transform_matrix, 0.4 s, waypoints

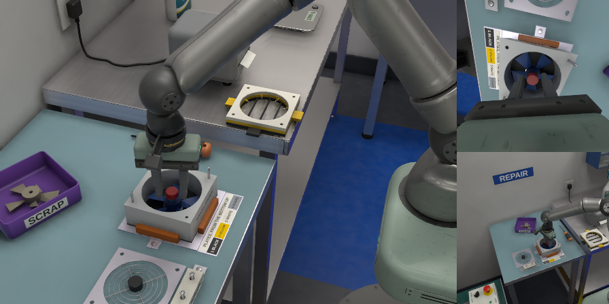R 530 220 855, 0 0 -100, 97 26 0, 35. Base. Camera 191 894 1586, 24 -72 -65, -95 -32 0
matrix: -0.262 0.965 -0.001 0.530 0.965 0.262 0.003 0.220 0.003 0.000 -1.000 0.855; gripper: 0.035
base: 0.000 0.000 0.000

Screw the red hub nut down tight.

matrix: -0.748 0.664 -0.003 0.530 0.664 0.748 0.001 0.220 0.003 -0.001 -1.000 0.855
